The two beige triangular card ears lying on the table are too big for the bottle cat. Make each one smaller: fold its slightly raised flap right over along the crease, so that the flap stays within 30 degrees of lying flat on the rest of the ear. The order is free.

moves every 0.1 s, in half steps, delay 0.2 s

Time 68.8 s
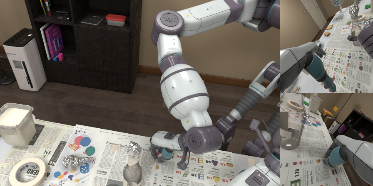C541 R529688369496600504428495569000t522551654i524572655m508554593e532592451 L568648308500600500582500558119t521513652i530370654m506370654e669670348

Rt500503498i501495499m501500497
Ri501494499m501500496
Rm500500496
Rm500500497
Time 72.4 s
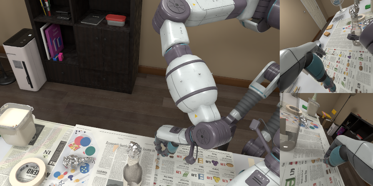C541 R532680371496600504428494569000t521552653i525569655m509554587e532577448 L568647308500600500582500558119t521513652i530370654m506370654e669670348

L501500498
hold
R499500502 L500500500
R497502501500498500500t500502499
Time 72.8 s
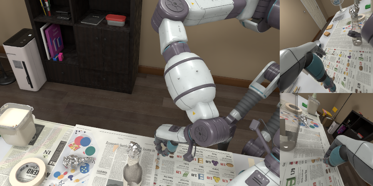C541 R532680371496600503428495569000t521552653i525569655m509554587e532577449 L568648308500600500582500558119t521513652i530370654m506370654e668670348

R489510496500492500500t500498500i500500499m500500501
R482518492498486499500t500490501i499506500m500500504e500500500
R482520492498486499500t500485500i498510500m500500506
R487518495498488499500t500486500i499510500
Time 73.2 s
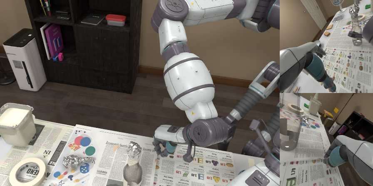C541 R530682370497600503424496565000t521550653i524570655m509554588e531577449 L568648308500600500582500558119t521513652i530370654m506370654e669670348

R494516499
R497514501
R500514500
R501514498
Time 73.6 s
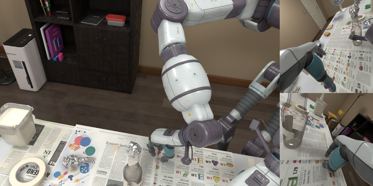C541 R528685370497600502421496561010t521537653i523580655m509554593e531578449 L568648308500600500582500558119t521513652i530370654m506370654e669670348

R500510500
R500506500
R500504500
R500504500
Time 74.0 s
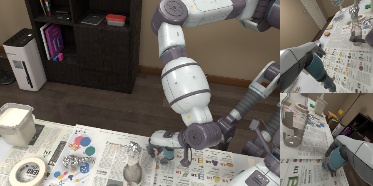C541 R528688369497600502421496561011t521536653i523580655m509554593e531580449 L568648308500600500582500558119t521513652i530370654m506370654e669670348

L500500500
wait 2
R501504498t500504500i500498500
R504504498t500505500i500496500
R506504497
